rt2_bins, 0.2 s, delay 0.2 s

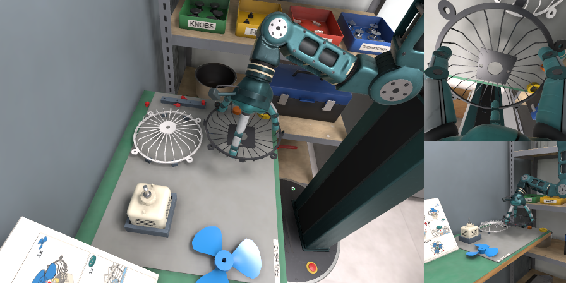R 328 -4 112, 0 0 -100, -37 -93 0, 148, tips 0 -90 151, 77 45 150, -77 45 151. Base. Camera 448 426 578, -6 -63 -77, -100 0 8

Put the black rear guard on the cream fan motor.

0 128 128 137 128 128 128 0 128 128 128 128 128 128 128 128 128 128 128 128
